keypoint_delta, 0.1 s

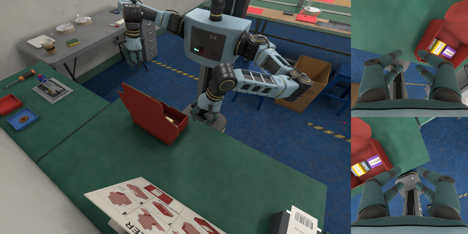R -212 465 714, -15 98 -12, -50 3 87, 29, tips 19 -24 130, 19 21 129, -19 21 129, -19 -21 129. L 102 530 427, -21 97 8, -96 -22 17, 29, tips 19 23 130, 19 -22 130, -19 -22 130, -19 22 130. Base. Camera 1489, -1 78 63, 100 1 0

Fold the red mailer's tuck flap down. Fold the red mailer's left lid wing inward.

R521480448517500492470493469t500495502i500507502m500508502r500492502 L519490451497491541485501494t500502501i500496501m500497501r500503501 B500500500
